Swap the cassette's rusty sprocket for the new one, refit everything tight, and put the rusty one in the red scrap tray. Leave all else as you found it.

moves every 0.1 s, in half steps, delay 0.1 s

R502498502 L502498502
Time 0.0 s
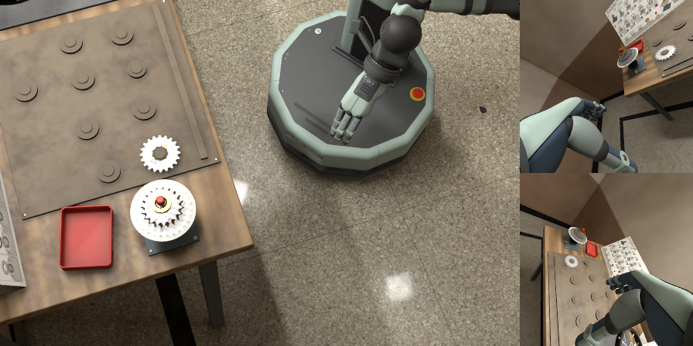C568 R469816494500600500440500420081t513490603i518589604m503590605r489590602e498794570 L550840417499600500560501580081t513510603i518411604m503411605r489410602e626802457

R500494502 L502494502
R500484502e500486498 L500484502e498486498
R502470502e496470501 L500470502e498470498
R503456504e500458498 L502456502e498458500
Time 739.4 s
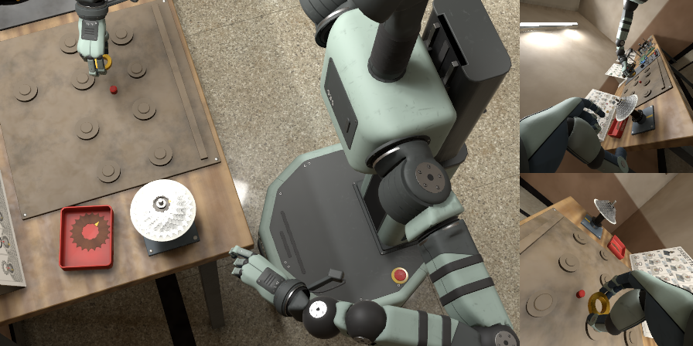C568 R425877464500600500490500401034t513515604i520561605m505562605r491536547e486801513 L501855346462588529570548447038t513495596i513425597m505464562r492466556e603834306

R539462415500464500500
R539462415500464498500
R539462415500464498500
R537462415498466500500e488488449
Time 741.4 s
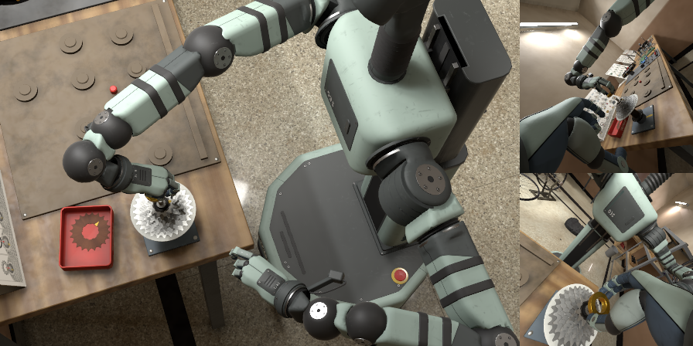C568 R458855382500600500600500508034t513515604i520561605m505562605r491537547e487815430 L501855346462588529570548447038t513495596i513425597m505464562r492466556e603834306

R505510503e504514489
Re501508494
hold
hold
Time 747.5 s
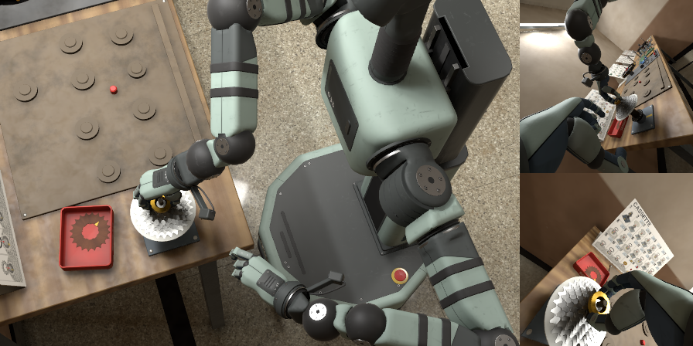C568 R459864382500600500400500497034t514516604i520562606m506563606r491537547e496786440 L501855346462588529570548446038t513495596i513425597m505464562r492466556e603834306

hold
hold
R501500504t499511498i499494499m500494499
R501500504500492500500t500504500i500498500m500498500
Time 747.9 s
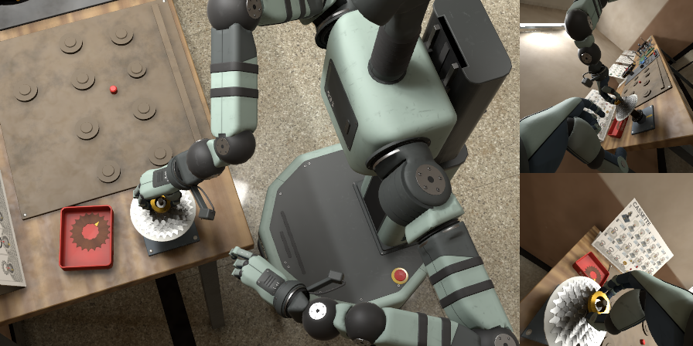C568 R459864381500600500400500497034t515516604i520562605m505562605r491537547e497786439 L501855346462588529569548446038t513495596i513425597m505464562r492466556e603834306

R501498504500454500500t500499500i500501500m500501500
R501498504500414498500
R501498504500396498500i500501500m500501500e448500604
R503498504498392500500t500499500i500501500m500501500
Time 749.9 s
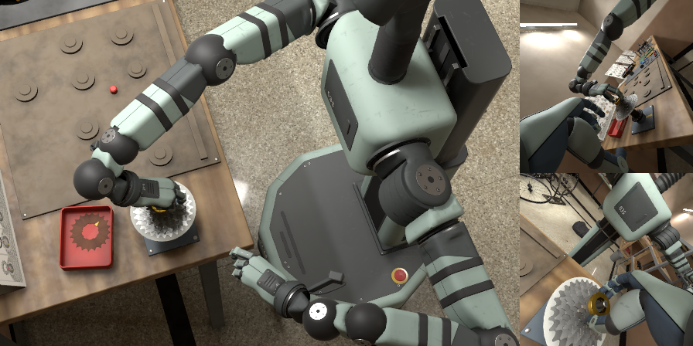C568 R459864382500600500599500511036t512513605i520561606m505562606r491534556e485815432 L501855346462588529570548446038t513495596i513425597m505464562r492466556e603834306

Ri500493500
Rt501504499i499498499m500497499
Rt501510499i499497499m500495499r500500498
R501500504498506500500
R501498504498542500500t501510499i499495499m500495499r500500497
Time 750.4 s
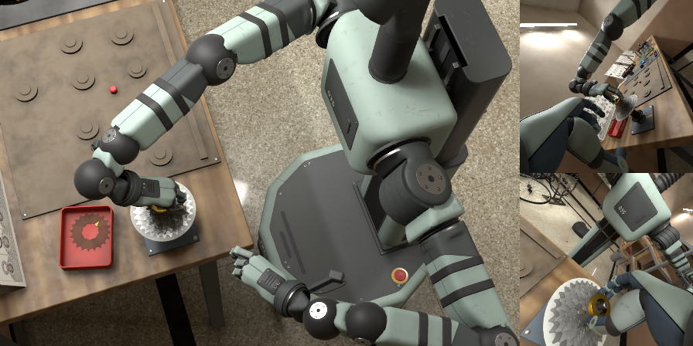C568 R459864382500600500599500510035t512513604i520559606m505561606r491534555e485815432 L501855346462588529569548446038t513495596i513425597m505464562r492466556e603834306

R502498502500582500500t501512498i499493498m500493498
R502500502500600500500t501513498i499492498r500500498
R500498502500606500500t501514497m500492497r500500498
R498498502500606500500r500500498
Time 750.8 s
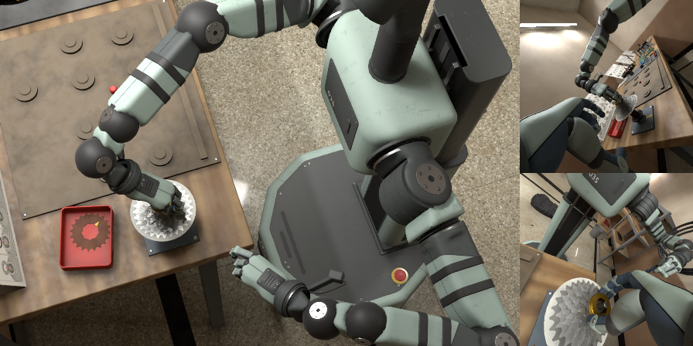C568 R460865382500600500592500461034t512514604i520559605m505561605r491534552e481803445 L501854346462588529569548446038t513495596i513425597m505464562r492466556e603834306

R498498500500608502500t502514498r500500498e487470593
R498498502500608502500r500501498
R498498502500608500500t502511498i499493498m500493498r500501498
R496498503500608500500t502512498m499491498r500501498
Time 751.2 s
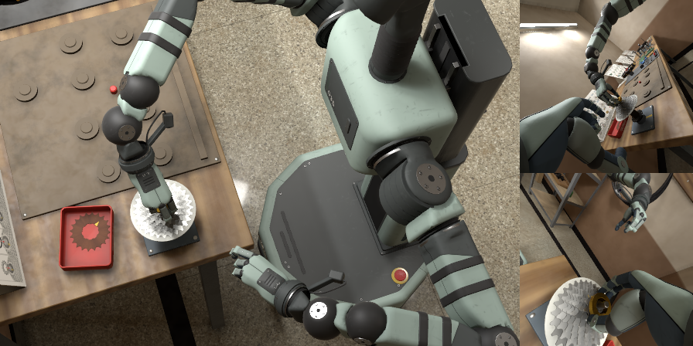C568 R460865382500600500537500407033t512515604i521559605m505562605r491534550e478796465 L501855346462588529569548446038t513495596i513425597m505464562r492466556e603834306

R496498503500608500500t502513498i498492498r500501498
R499498504500608500500e519474479
R499498504502608502500r500501499
R497498507502608502500
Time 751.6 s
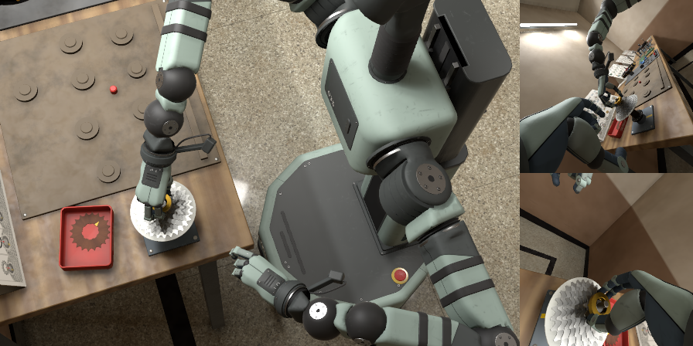C568 R460864381501600500449500414033t513515604i520560605m505562605r491536547e483788465 L501855346462588529570548446038t513495596i513425597m505464562r492466556e603834306

R499498506500608502500
R499498506500608502500
R499498506502604500500t499510498i499493498m500493498
R501498508502568500500t499504500i500497500m500498500
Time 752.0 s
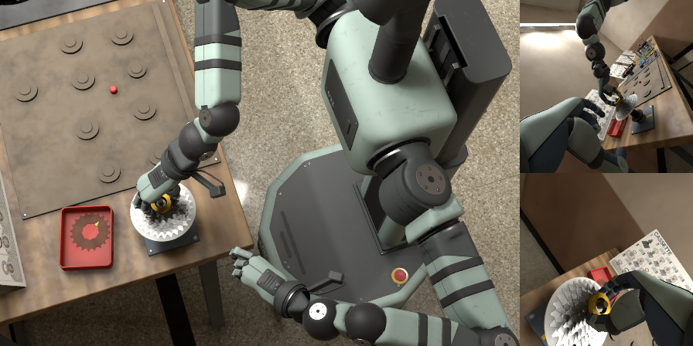C568 R459864381500600500403500476033t514515605i520560605m505561605r491536547e493787443 L501855346462588529570548446038t513495596i513425597m505464562r492466556e603834306

R503498508500526502500t500501500i500501500m500501500
Rt501500500
Rt501500500i500501500m500501500
Rt499499500i500501500m500501500
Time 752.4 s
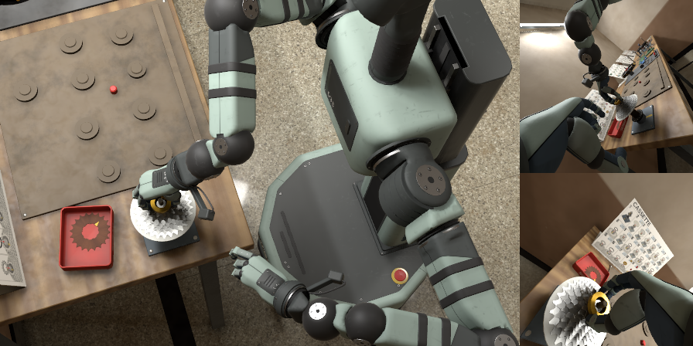C568 R459864382500600500400500497037t515513605i521562606m505563605r491536547e495787440 L501854346462588529569548446038t513495596i513425597m505464562r492466556e603834306

Rt499497500i500502500m500503500
Rt499496500i499503500m500504500
Rt500497500
R500498502t499500500i500503500r500499503
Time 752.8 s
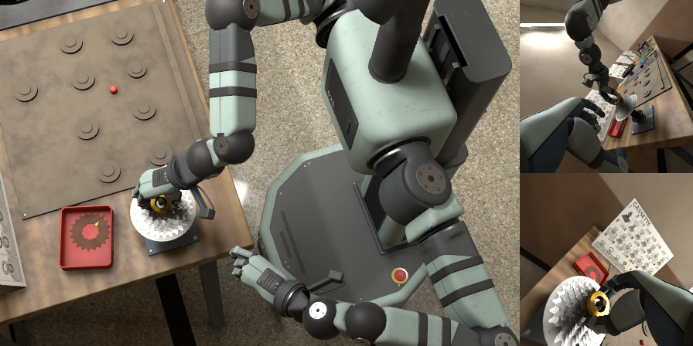C568 R459864382500600500400500497043t514510605i520565606m505566606r491536547e495787439 L501855346462588529569548446038t513495596i513425597m505464562r492466556e603834306

R500498502500494500500i500502500r500498505
R502498502500460500500r500498506
R503498504500418498500
R501496506498398498500t500501500r500500503
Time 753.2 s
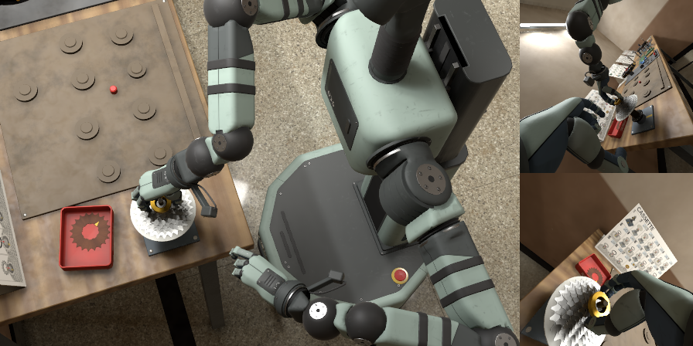C568 R459864381500600501403500476044t513511605i520567606m505567606r491534552e491785449 L501855346462588530569548446038t513495596i513425597m505464562r492466556e603834306

R501498506498394498500r500500502
R503498504498394500500
R502498502498394500500
R502498500498392500500
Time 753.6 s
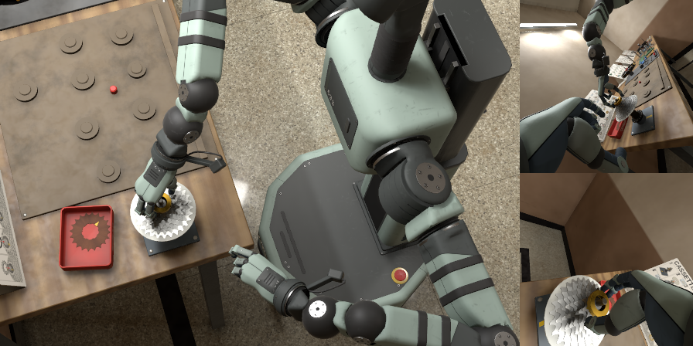C568 R459864382500600501449501414043t513511605i520567606m505567606r491534555e483788467 L501854346462588529569548446038t513495596i513425597m505464562r492466556e603834306

R502498502498392498500e474538512
R501500504498392498500
R501500504498394498500r500500501
R503500504500396500500
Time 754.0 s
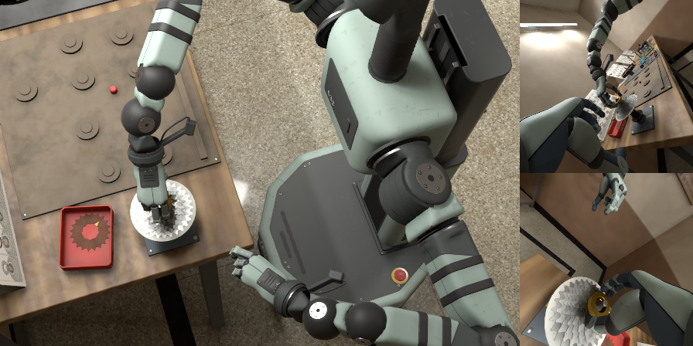C568 R459864382500600500528500404043t513511605i520567606m505567606r491534555e479795465 L501855346462588529570548446038t513495596i513425597m505464562r492466556e603834306

R503498504500394500500
R503498506500394500500
R503500506500394498500
R503500506500398498500
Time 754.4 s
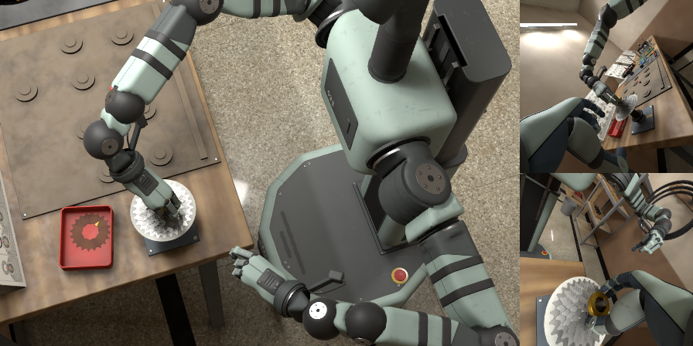C568 R459864382500600500588500453043t513511605i520567606m505567606r491534556e481804445 L501855346462588529570548446038t513495596i513425597m505464562r492466556e603834306

R503502506500402500500t500501500i500499500m500499500
R505500507500432500500t500505500i500495500m500495500
hold
R503498508500496500500t499505500i500494500m500495500
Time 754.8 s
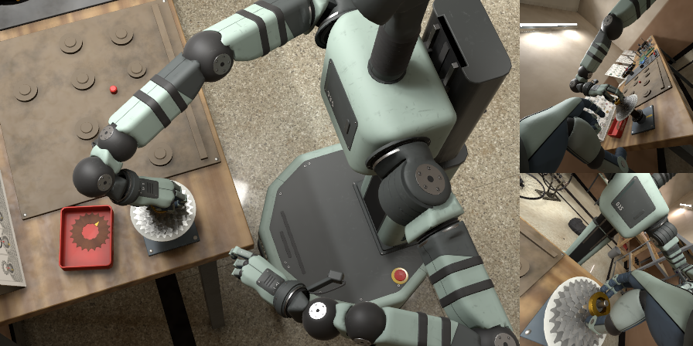C568 R459864382500600500599500511039t513513605i520564606m505564606r491534556e485815432 L501855346462588530570548446038t513495596i513425597m505464562r492466556e603834306

R503500506t499500500i500494500m500494500
Ri500494500m501499500
Rt501504499i500498499m501498499
Rt501511498i499497499m500496498r500500498
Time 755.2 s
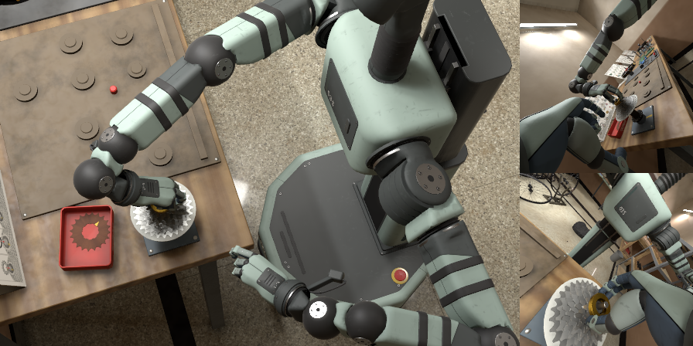C568 R459864382500600500599500512036t512512605i520560606m505562606r491534556e485816432 L501854346462588529569548446038t513495596i513425597m505464562r492466556e603834306

R501500504500504500500t501514498i499496499m500495498
R503500504500536500500t501512498i499495499r500500497
R503498504500576502500m500494499
R503498504500598500500i499494499r500500498
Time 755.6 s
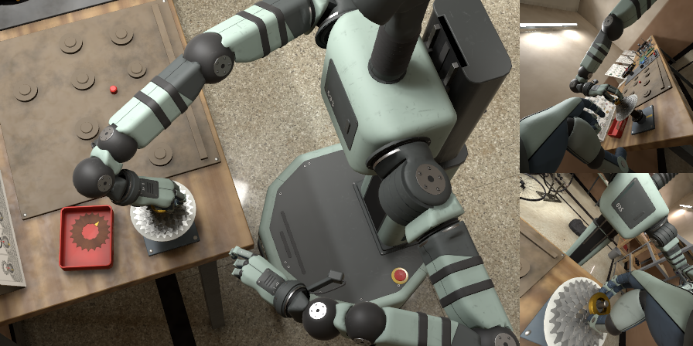C568 R459865382500600500600500500034t513515604i520560606m505562605r491534554e484813435 L501855346462588530569548446038t513495596i513425597m505464562r492466556e603834306

R502498502500604500500t501513498m499493498r500500498
R500498502500606500500t502514498i499493499m499492498r500500498e483452594
R500498502500606500500t502515497i499492498r500500498
R500498502500604502500m500492498r500500498
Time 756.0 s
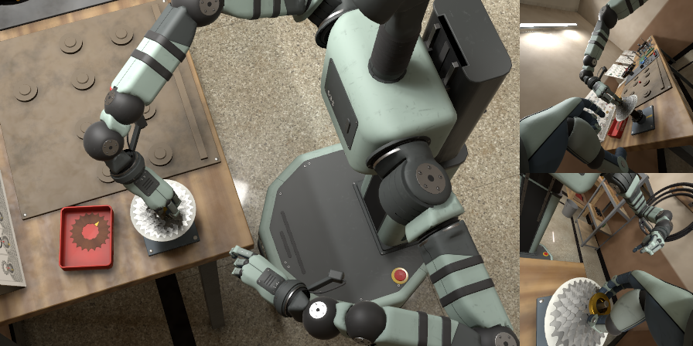C568 R460865382501600500565500424034t512515604i520560606m505562605r491534551e479797460 L501854346462588529569548446038t513495596i513425597m505464562r492466556e603834306

R498498502500606502500r500501498
R498498502500606500500
R498498502500606500500e510480515
R498500502500608500500r500501498
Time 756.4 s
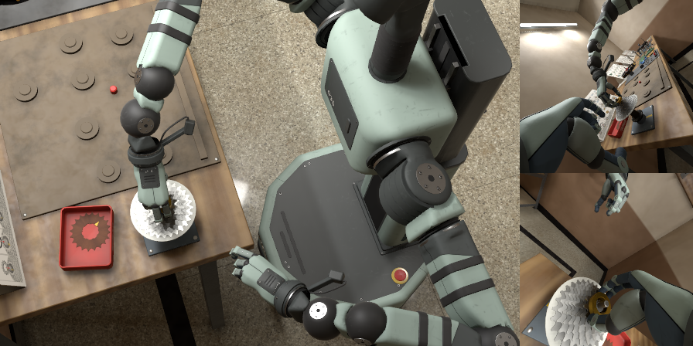C568 R460864382501600500491500400033t512516604i521560605m505563605r491535549e480791470 L501855346462588530570548446038t513495596i513425597m505464562r492466556e603834306

R496498503502608502500
R499498504502606502500
R499498504500606500500
R497498505500606500500
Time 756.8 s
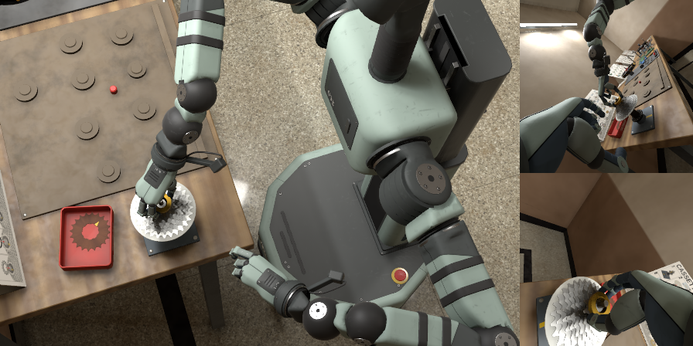C568 R459864381500600500422500438033t513516604i521561605m505563605r491536547e488785456 L501855346462588530570548446038t513495596i513425597m505464562r492466556e603834306

R499498506502606500500
R501498506502576502500
R501498506500532502500
hold
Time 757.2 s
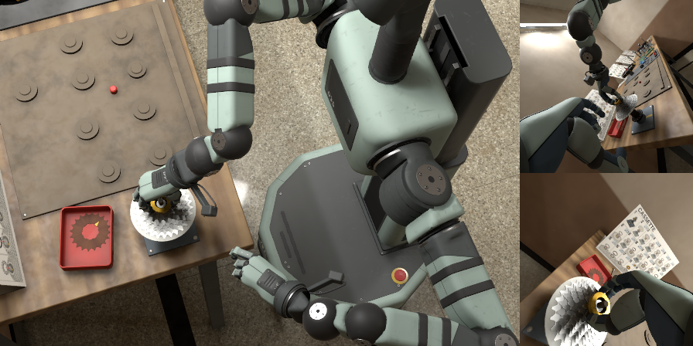C568 R459864381500600500400500493033t513515604i521560605m505562605r491536547e495786440 L501855346462588530570548446038t513495596i513425597m505464562r492466556e603834306

hold
hold
R503498504500500500500
hold
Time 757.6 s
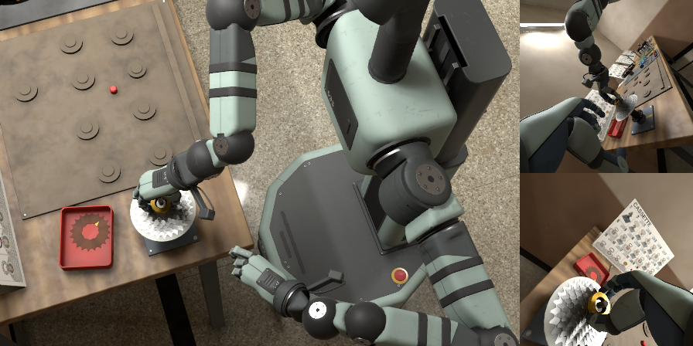C568 R459864381500600500400500497033t514515604i521560605m505562605r491536547e496787439 L501855346462588529569548446038t513495596i513425597m505464562r492466556e603834306

R503498504
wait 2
R503498504500500500500
Rt499514497
hold
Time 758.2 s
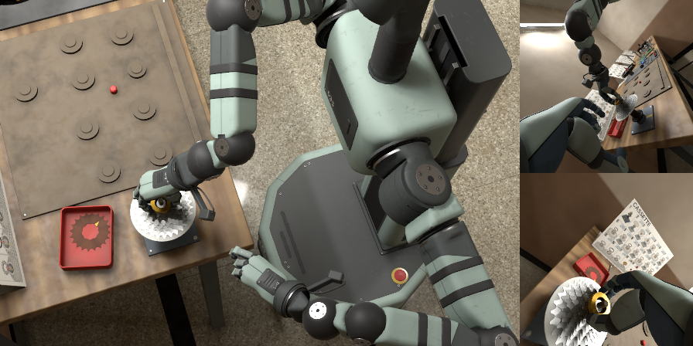C568 R459864381499600500400499497033t513515604i521560605m505562605r491536547e496787439 L501855346462588529570548446038t513495596i513425597m505464562r492466556e603834306

hold
Rt499509499i499495499m500495499
R501498506t500502500i500499500m500499500
R501498506500498498500t500499500i500501500m500501500
hold
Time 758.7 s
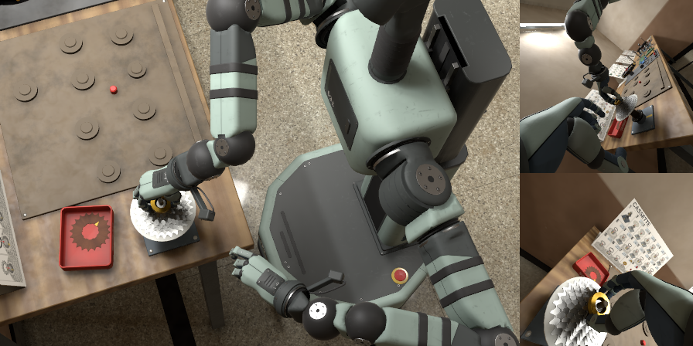C568 R459864381499600500400499497035t514514605i521561605m505562605r491536547e496787439 L501855346462588529570548446038t513495596i513425597m505464562r492466556e603834306

Rt500499500i500501500m500501500
Ri500501500m500501500
Rt500496500i500504500m500504500
hold
Rt500498500
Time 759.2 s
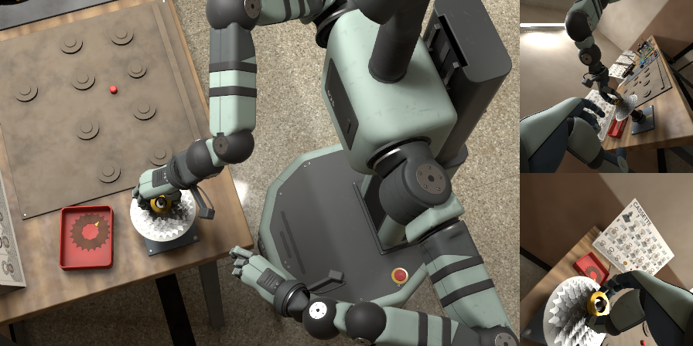C568 R459864382500600500400500497041t514511605i521564605m505565605r491536547e496787440 L501855346462588529569548446038t513495596i513425597m505464562r492466556e603834306

Ri500502500r500499502
R503498504500484500500t499501500i499501500r500499504
R503496504500442500500r500498505
R503496504500408500500t499501500r500499505
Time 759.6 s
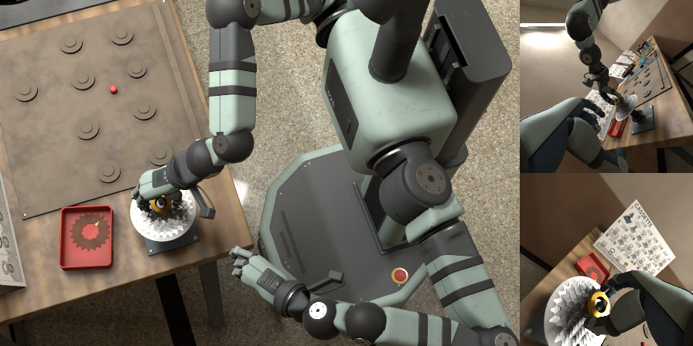C568 R459864381500600500401500486044t513510605i521567605m505567605r491535550e493785445 L501855346462588530569548446038t513495596i513425597m505464562r492466556e603834306

R501498506500396500500r500499504
R503498504498394498500r500500503
R502500502498392498500t500501500e455532582
R502500502498392500500
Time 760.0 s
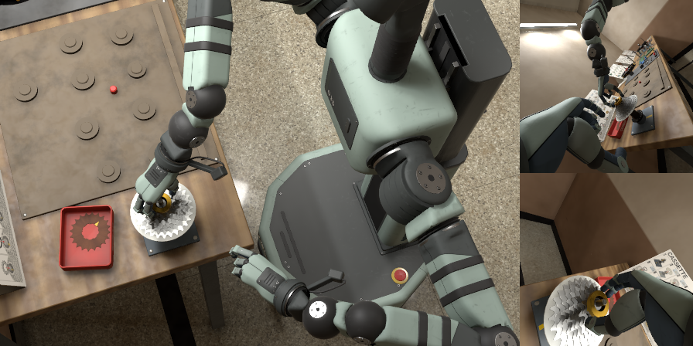C568 R459864382500600501440501420044t513511605i520567605m505567605r491534554e484787466 L501854346462588529569548446038t513495596i513425597m505464562r492466556e603834306

R502498502498394500500
R503498504498394498500
R503498504498394498500
R501500504498394500500
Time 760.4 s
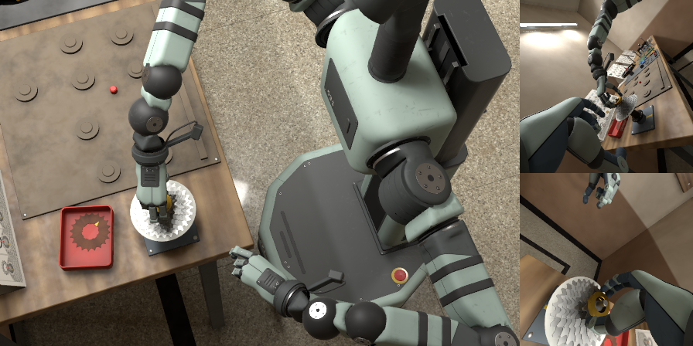C568 R459864382500600500515500401043t513511605i520567605m505567605r491534555e479793467 L501855346462588529570548446038t513495596i513425597m505464562r492466556e603834306

R501500504500394500500
R503498504500394500500
R505498505500394498500
R503500506500394498500
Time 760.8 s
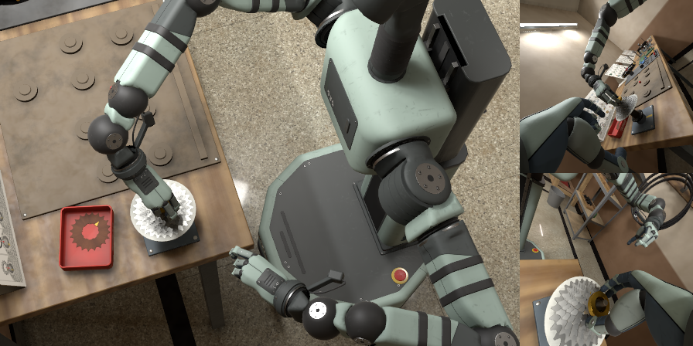C568 R459864382500600500582500443043t513511605i520567605m505567605r491534555e481801448 L501855346462588529570548446038t513495596i513425597m505464562r492466556e603834306

R503502506500394500500
R503502506500412500500t500503500i500497500m500497500e530580412
R505500505502454500500t500505500i500495500m500495500
Ri500495500m500495500
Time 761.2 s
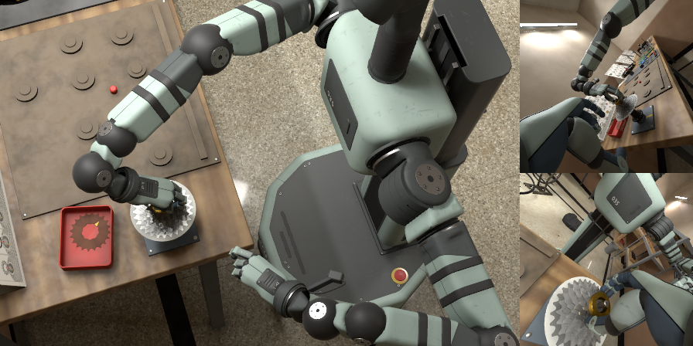C568 R459865382500600499600500505042t513512605i520566605m505567605r491534555e485814433 L501855346462588529570548446038t513495596i513425597m505464562r492466556e603834306

R503498508500500500500t499500500i500495500m500499500
Ri500495500
Ri500495500
Rt501504499i500499499m500498499
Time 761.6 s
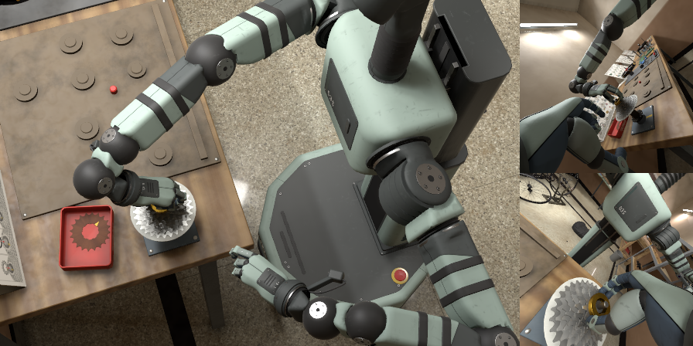C568 R459864382500600500599500511037t512513605i520560606m505564606r491534555e485815432 L501855346462588529570548446038t513495596i513425597m505464562r492466556e603834306

Rt501508499i499497499m500496499r500500499
R503500504500516502500r500500497
R503500504500558500500t500508499i499496499
R503498504500592500500t500509499i499495499m500496499
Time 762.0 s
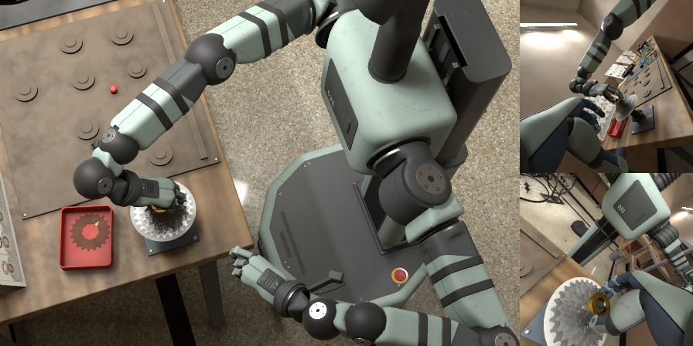C568 R459865382500600500600500500035t513514604i520560605m505563605r491534553e483810437 L501855346462588530570548446038t513495596i513425597m505464562r492466556e603834306

R503498504500604500500t500510499i499494499m500495499r500500498
R502498502500606500500t501511498m500494499r500500498
R500498500500606502500t502513498i499493499r500500498
R498498500500606502500t503514497m500493498r500501498e488478587
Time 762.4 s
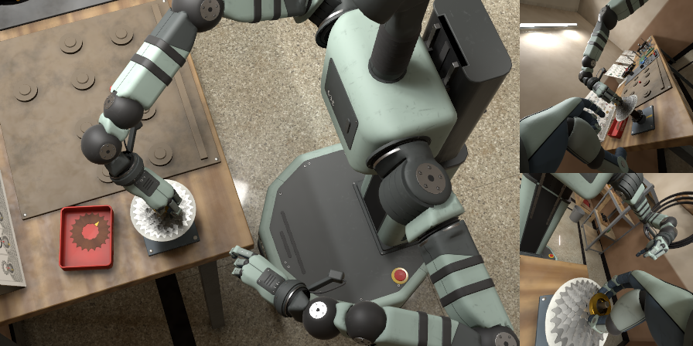C568 R460865382500600501571500430034t511515604i520560605m505563605r491534551e479797458 L501855346462588529569548446038t513495596i513425597m505464562r492466556e603834306

R498498500500606500500r500501498
R498498502500606500500t502512498r500501498
R498498502500606502500t502512498i499492498r500501498
R498500502500606502500t502513498m499492498
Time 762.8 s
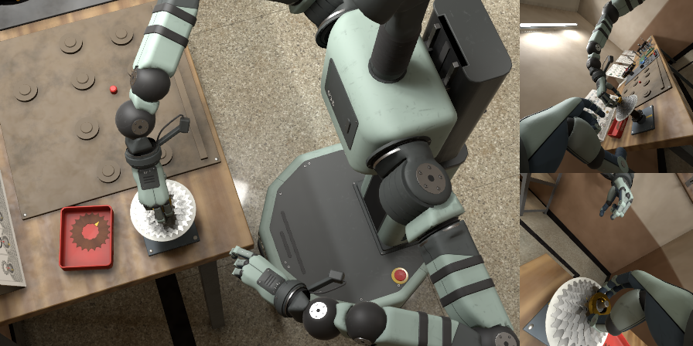C568 R460864382501600501509501400034t512516604i520561605m506563605r491535549e479794469 L501855346462588529570548446038t513495596i513425597m505464562r492466556e603834306

R496500503500606502500r500501499
R497498505500608502500e528474437
R497498505502606500500
R497498505502606500500
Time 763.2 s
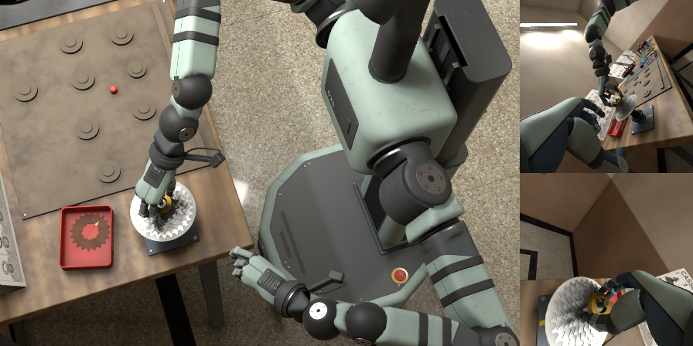C568 R459864381500600500427500432033t513516604i521561605m505563605r491536547e485787458 L501855346462588529570548446038t513495596i513425597m505464562r492466556e603834306

R499498504502608502500t500511498m500493498
R501498506500592502500t499507499i499495499m500496499e560502395
R501498506500548502500t500501500i500499500m500499500
Rt501500500i500501500m500501500
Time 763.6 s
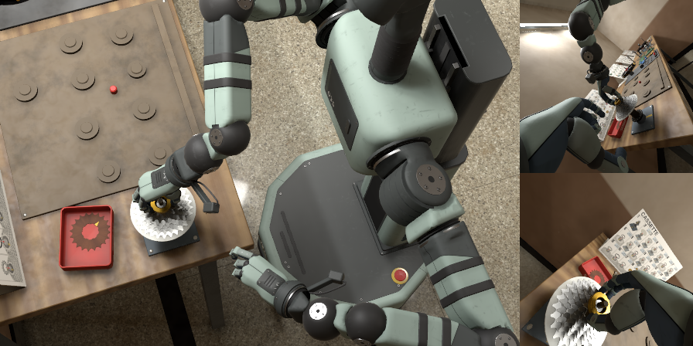C568 R459864381500600500400500494034t513515605i521561605m505562605r491536547e496786440 L501855346462588530570548446038t513495596i513425597m505464562r492466556e603834306

R501498508500502500500t501500500i500501500m500501500
Rt500500499i500501500m500502500
R502498502t499500500i500501500
Rt499497500i500504500m500504500
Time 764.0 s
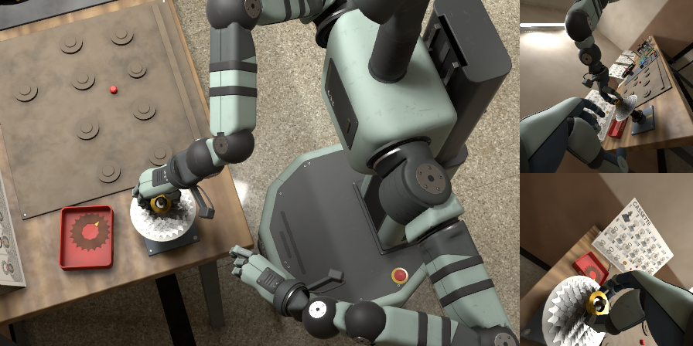C568 R459864382500600500400500497038t514513604i521563605m505564605r491536547e496786439 L501854346462588529569548446038t513495596i513425597m505464562r492466556e603834306

Rm500502500
Rr500500501
Rt499500500i499502500m500501500r500499504
R500498502500482500500i499501500
